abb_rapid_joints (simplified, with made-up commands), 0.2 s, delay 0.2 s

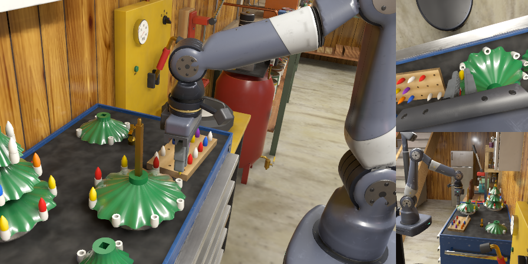R joints -25 19 92 0 69 10, 418 168 99, 0 0 -100, -26 97 0, 12. Torso joints 524. Base. Camera 89 762 529, 40 -79 -46, -87 -49 9
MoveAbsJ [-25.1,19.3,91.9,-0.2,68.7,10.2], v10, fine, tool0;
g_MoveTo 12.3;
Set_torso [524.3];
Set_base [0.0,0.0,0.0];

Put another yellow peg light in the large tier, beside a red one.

MoveAbsJ [-25.1,19.7,92.4,-0.1,67.8,10.2], v10, fine, tool0;
g_MoveTo 8.0;
Set_base [-0.1,-0.3,0.0];
